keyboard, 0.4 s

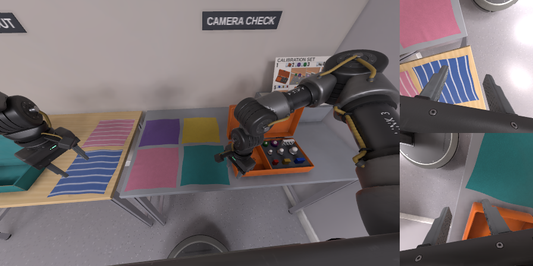R 142 509 274, 0 100 1, -52 0 86, 51. L -414 390 229, 0 100 0, -40 0 -92, 58. Base. Head -5 46. Camera 661, 0 72 69, 100 0 0

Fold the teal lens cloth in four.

R> a2 f1 w14 e4 L> d25 f13 w25 q1
